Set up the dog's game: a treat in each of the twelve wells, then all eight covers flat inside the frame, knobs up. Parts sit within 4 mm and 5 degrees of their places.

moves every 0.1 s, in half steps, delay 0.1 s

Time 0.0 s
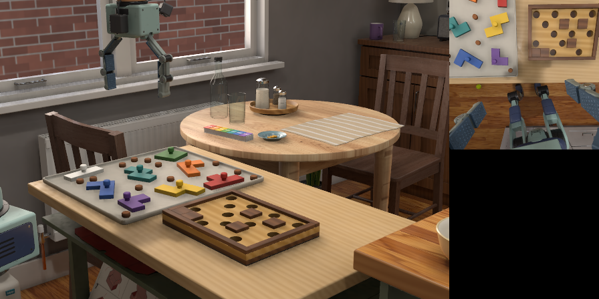C517 R451572588500600500582501442138e396483523

hold
B504502496
B513508487
B525516476
B535523465
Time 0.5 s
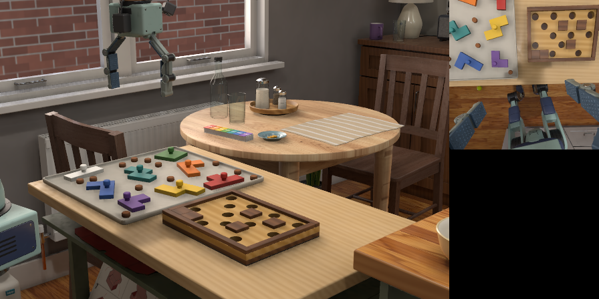C517 R454572590500600501580501440138e396483525

B543527458
B547528454
B548528454
B544526457
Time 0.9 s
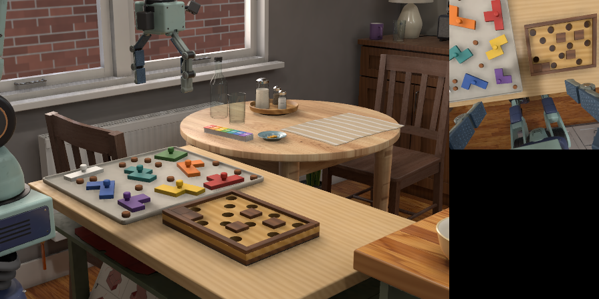C517 R466572603500600501572501430138e400483544

B535522465
B525516475
B513508487
hold
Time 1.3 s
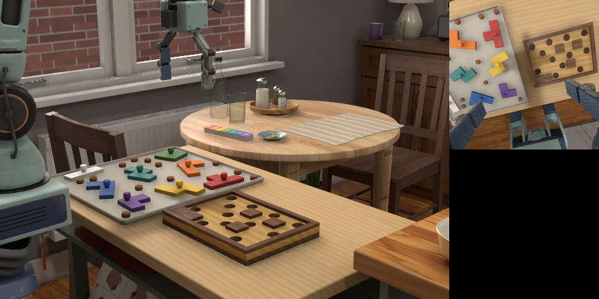C517 R476573611499600500565501424138e406483560

hold
hold
hold
hold
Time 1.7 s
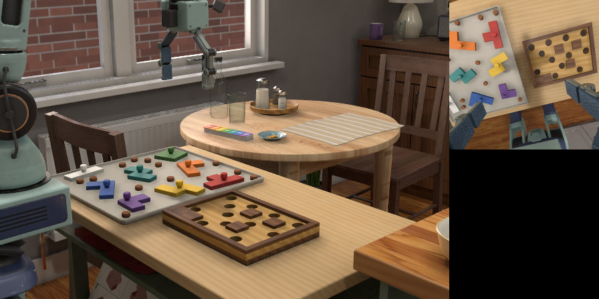C517 R476572610500600500565501424138e406483561

hold
R497508508500500500460
R494520520500500500460
R490536537500500500460
R485550548500500500460
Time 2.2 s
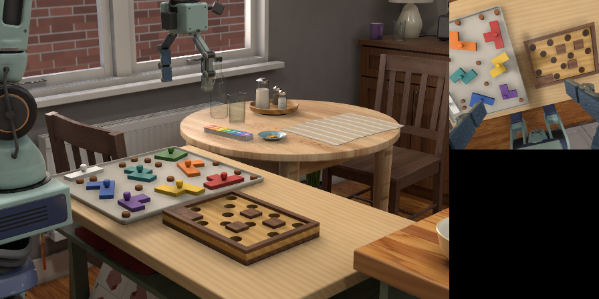C517 R476574613500600500565501424132e407483562

R483560554500500500460
R483564554500500500460
R484566556501500498460
R482564558501500498460
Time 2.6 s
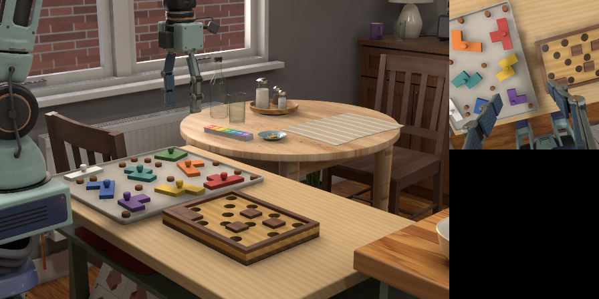C517 R472587623499600500565500424078e413485567

R481564557502500501466
R485564555
R485564555
R482564555501500498500
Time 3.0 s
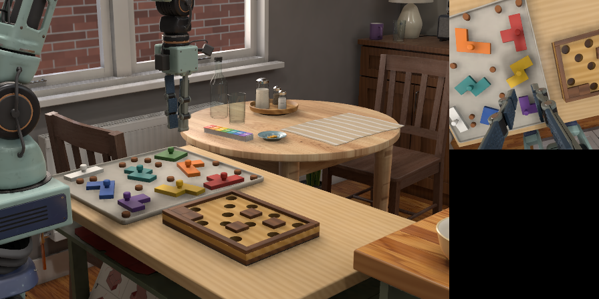C517 R469601636499600500564500423030e421489576

R481564557
R482564555
R484564556
R483562554
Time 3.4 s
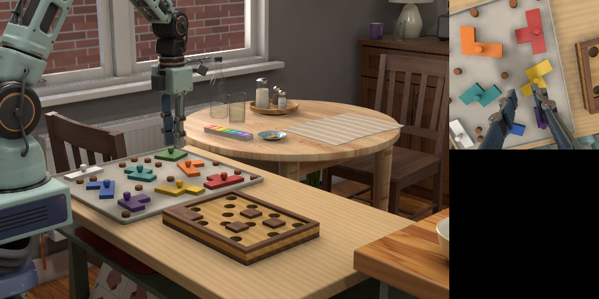C517 R465616648499600499564500423030e427495587

R485562548
R488556540
R493540524
R498526511
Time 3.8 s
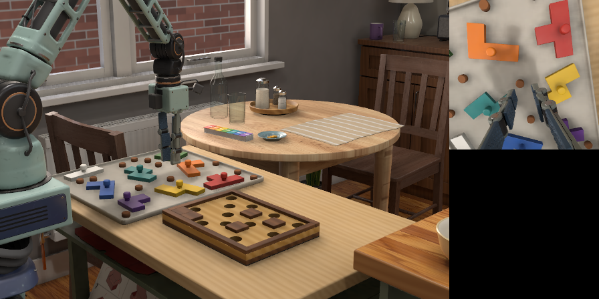C517 R462629659499600499564500423030e431503598

R499510502
hold
R499500502
hold
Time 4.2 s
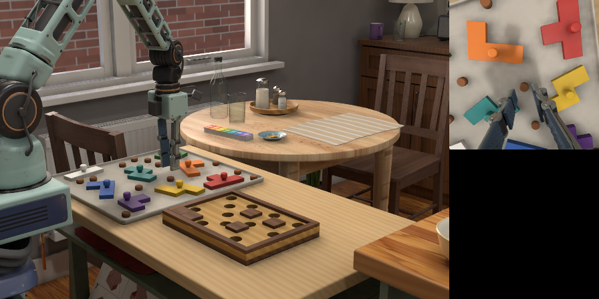C517 R461632660500600500564500423030e432505600

R500502500
R501508498
R501516498500502500500
R500522500
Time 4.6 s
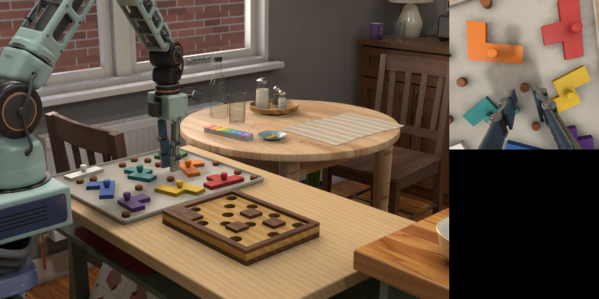C517 R461634660500600500564500423030e432505600

R500524500
R500524500
R500522500
R500514500
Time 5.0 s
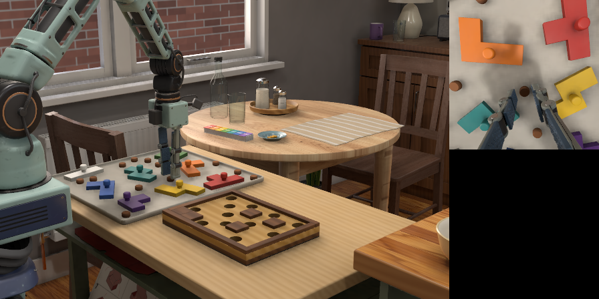C517 R461639660499600500564500423030e434508602

R500508500500500500486
hold
hold
hold
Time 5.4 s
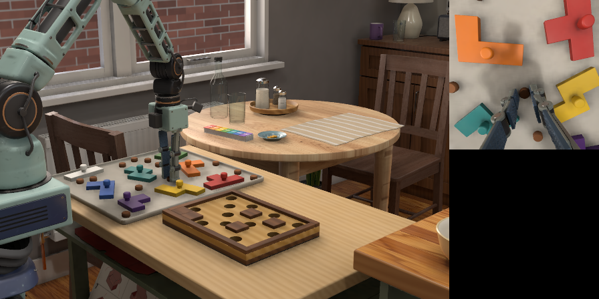C517 R461640660499600500564500423019e434509603

R502498497500500500495
R506486485
R512472467
R524452439
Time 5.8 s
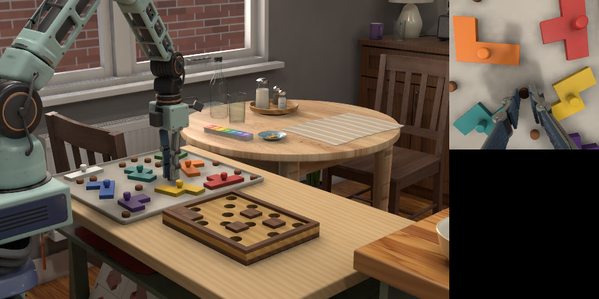C517 R462638658500600500564500423018e434508602

R533442416
R536450404
R537468402
R538486400
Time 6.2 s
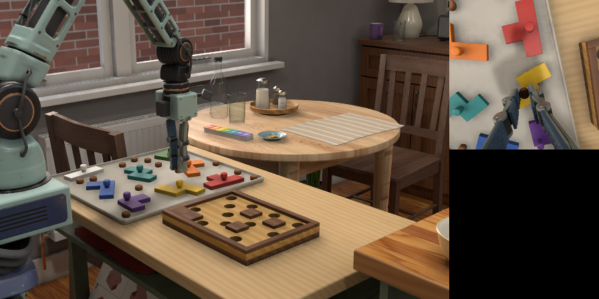C517 R469628639500600501564501423018e432499588

R538496400
R538500400
R538500400
R537500402
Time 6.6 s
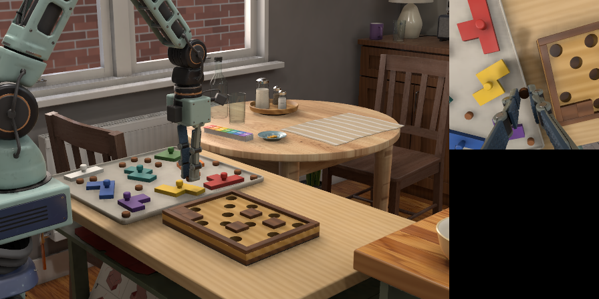C517 R478627618499600500564501423018e433494577

R538500400
R538500400
R539500403
R538500400
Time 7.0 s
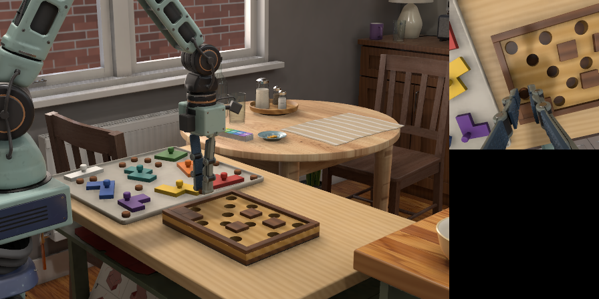C517 R486627596499600500564501423018e434492568

R538500400
R537500402
R537502402
R538506405
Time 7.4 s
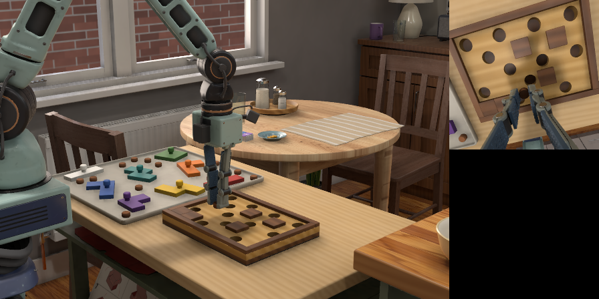C517 R494627574499600501564501423018e436493559

R536510408e524512458
R527512431
R516514458
R508510481498498499500
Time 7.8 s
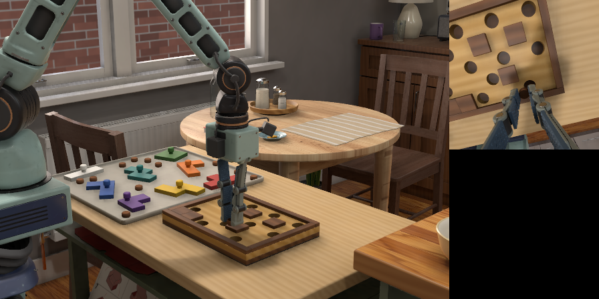C517 R501629557499600501564501423018e441495551

hold
hold
hold
R502506501
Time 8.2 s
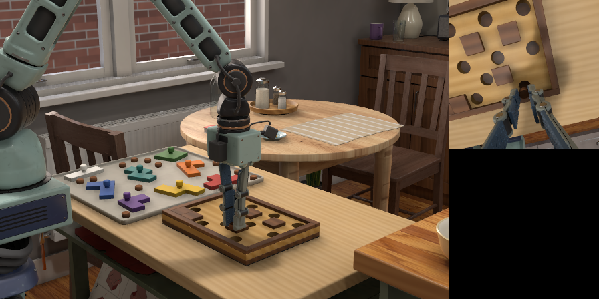C517 R502630556500600500564500423018e442496550

R504512501
R504518501
R503522499
R500522500
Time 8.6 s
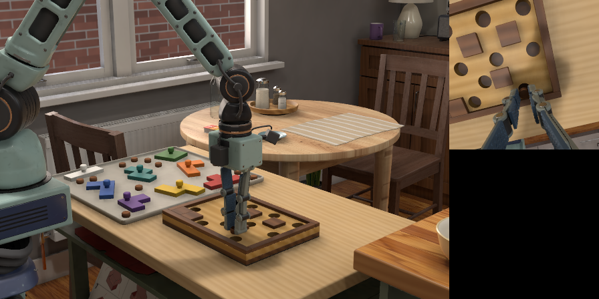C517 R502633556499600500564500423018e444497550

R498518499
R498512499
R500506500500500500510
R500502500500500500507
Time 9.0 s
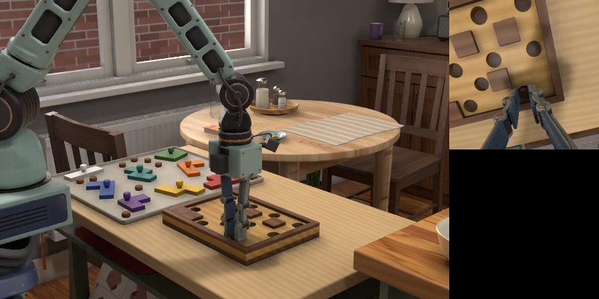C517 R502636556500600500564500423018e446499550

hold
R500500500
R499498502
R489486512
R475474529
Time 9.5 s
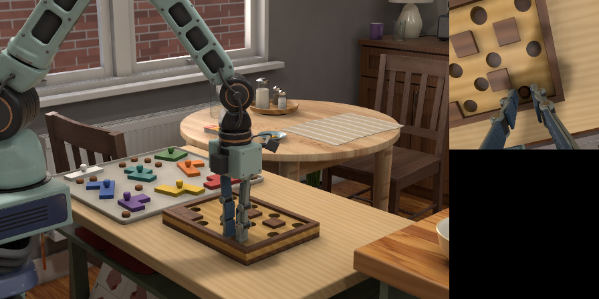C517 R502636556500600500564500423025e446499550

R455468552500496500500
R440472571500494500500
R431484581500494500500
R428496582500494500504
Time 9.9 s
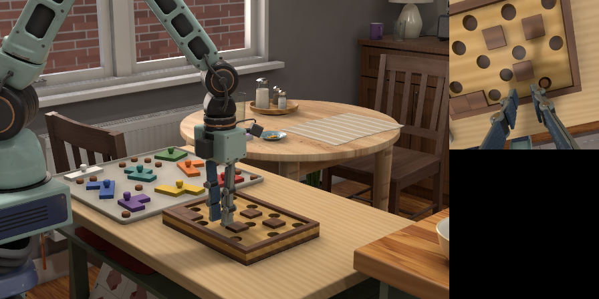C517 R493630566500600500566500425025e438493555

R427500583499494502500
R428500584501494503500
R428500584502494501500
R426500585502494501500
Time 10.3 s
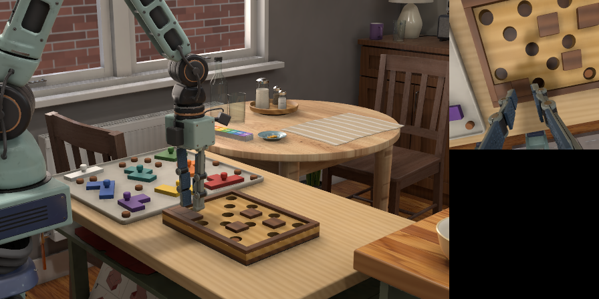C517 R478630584500600499569499428029e429490562

R427500583502494501500
R428500584502494501500
R428500582502494501500
R430500583502494501500
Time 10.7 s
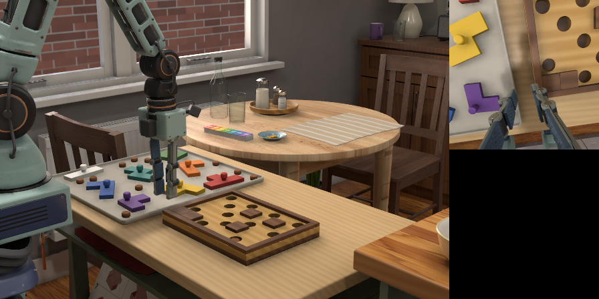C517 R461630603500600499572499431029e423488569

R428500584502494501500
R428500584501494503500
R427500583501494503500
R427502583502494501500
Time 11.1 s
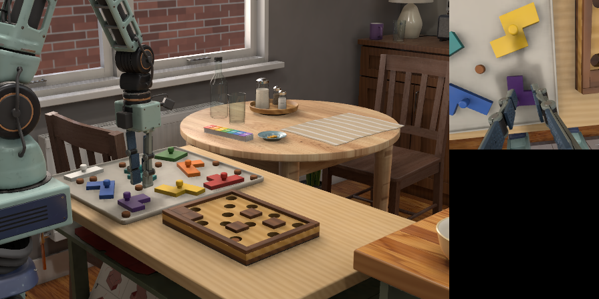C517 R446629621500600499575499434029e419489577

R427500586502494501500
R428500584502494501500
R428500584502494501500
R428504582502494501500
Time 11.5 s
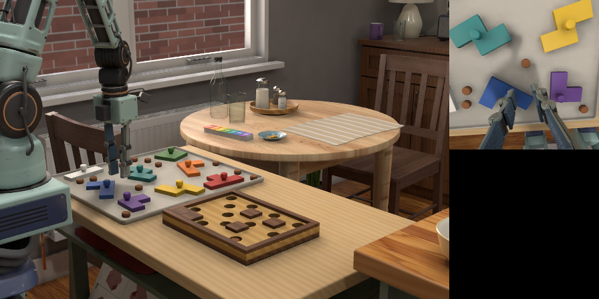C517 R430630640500600499578500438029e416491586

R431514581502496501500e495526554
R434526576502496501500
R451528558502496501500
R467522538503496499500
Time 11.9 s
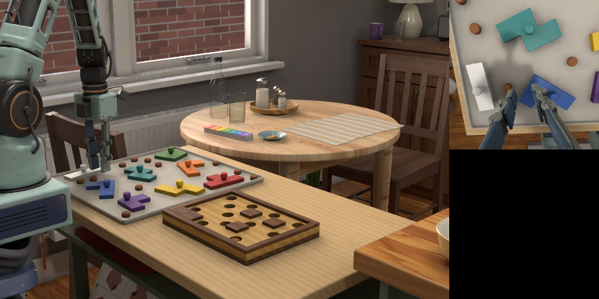C517 R416632655500600499580500440029e414497599

R486512517
R497504505502500501500
hold
hold
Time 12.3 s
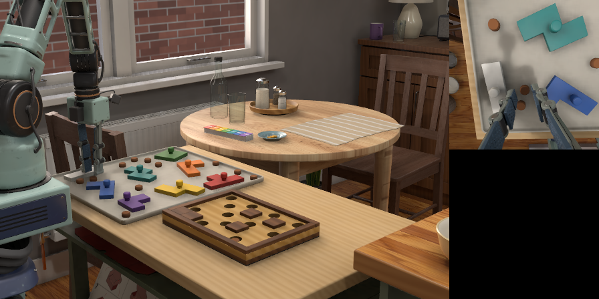C517 R410636662500600500581500442029e413500604

R499508497
R499516497
R499520497
R500518500
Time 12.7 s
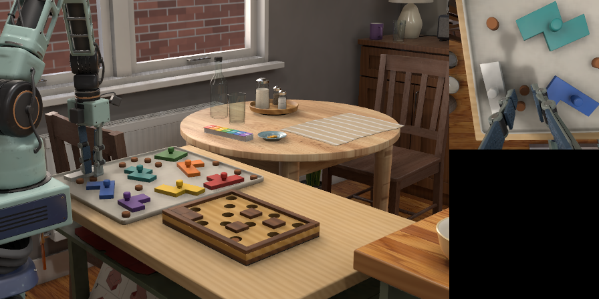C517 R410637662500600500581500442029e413501605

R500512500
R500506500500500500486
hold
hold
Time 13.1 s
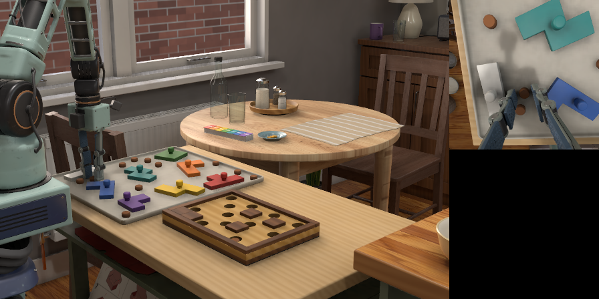C517 R410640662499600500581500442029e413502607

hold
R501498498
R506488492
R515474481500500500496
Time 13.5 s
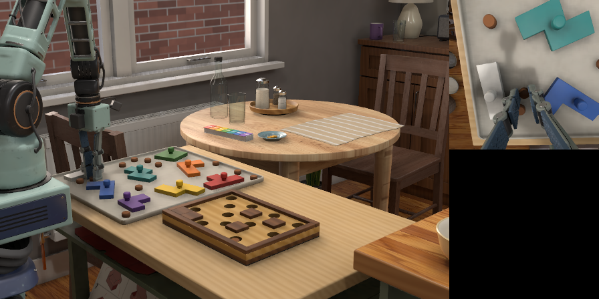C517 R410640662500600500581500442018e413502606

R537456460
R556444439500502500500
R566456424
R570476417498502499500
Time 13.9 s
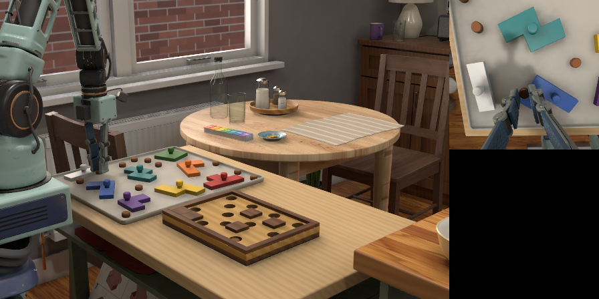C517 R417631653500600500581500441018e415495595

R572492418497502501500
R573498417497502501500
R574500415498502499500
R573500417498504499500
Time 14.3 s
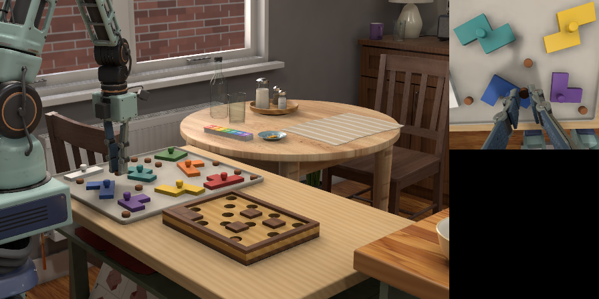C517 R433628635499600500580501440018e417490582

R573500417
R573500417498502499500
R573500417498502499500
R573500417498502499500
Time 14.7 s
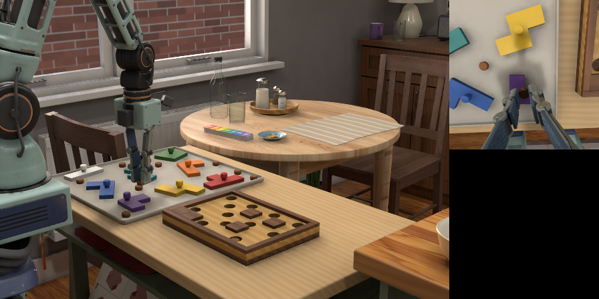C517 R449628617499600500579501439018e420488573

R573500417498502499500
R572500418498504499500
R573500417
R573500417498502499500
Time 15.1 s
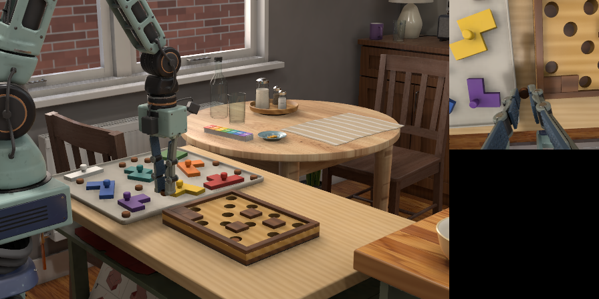C517 R465628599499600500578501437018e424488566

R572504418498502499500
R566510424
R551514443498502499500
R532514464
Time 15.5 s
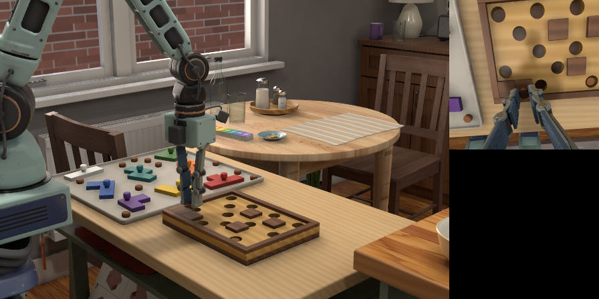C517 R481629581499600500577501436018e431490560

R516508484
R505502496
hold
R498500499
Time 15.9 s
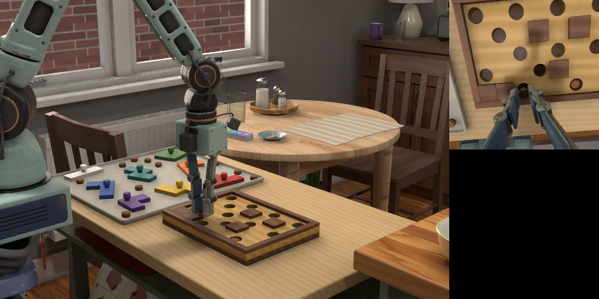C517 R485631576499600500577500436018e434492559

R498502499
R500508500
R499514502
R501514503
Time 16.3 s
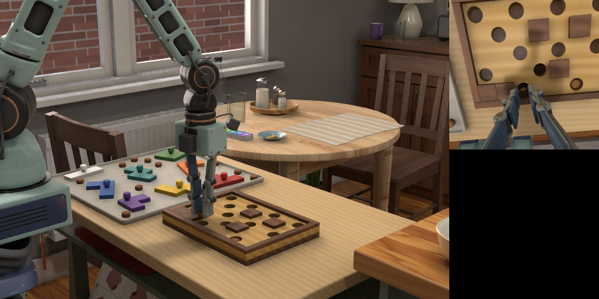C517 R485632576500600499577500436018e435492559

R499512502
R500508500
R500504500501500498510
R500500500500500500507
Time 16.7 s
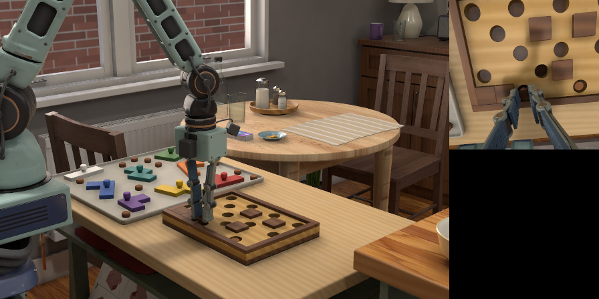C517 R485634576500600499577500436018e437493560

hold
hold
R498500503
R487490508500496500500
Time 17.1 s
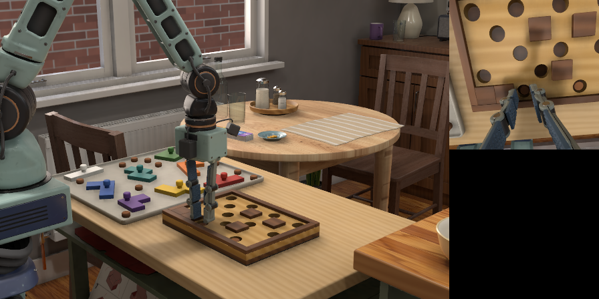C517 R485634576500600499577500436025e437493560

R472480517499492502500
R447480529496486502500
R427490540496480502500
R417496548496476502500
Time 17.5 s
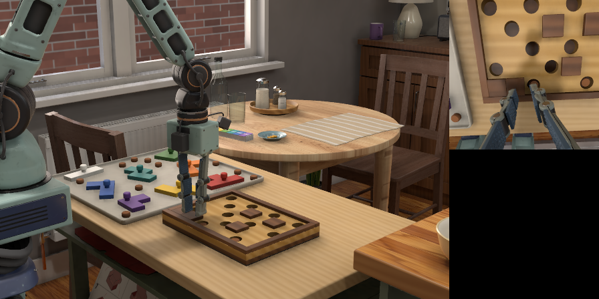C517 R479631580499600498580500440025e431490561

R414498548495476504500
R414500548495476504500
R413502550495476504500
R415510547495476504500
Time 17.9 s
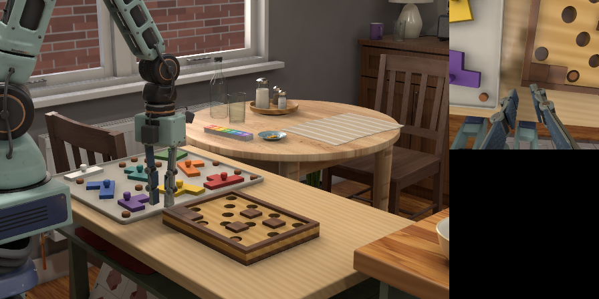C517 R460631591498600494590499456025e423487566

R422520544497478505500
R442524533497484505500
R461520522498488503500e514510519
R481512511
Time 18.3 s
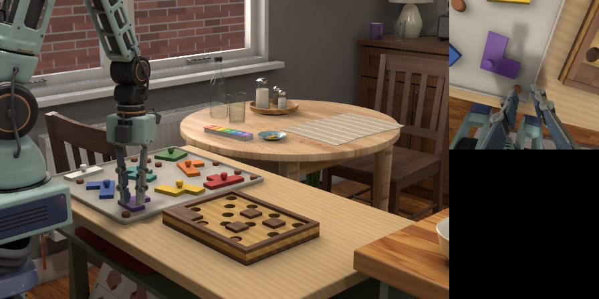C517 R444634600497599490596500471025e420488572

hold
hold
hold
R502510501
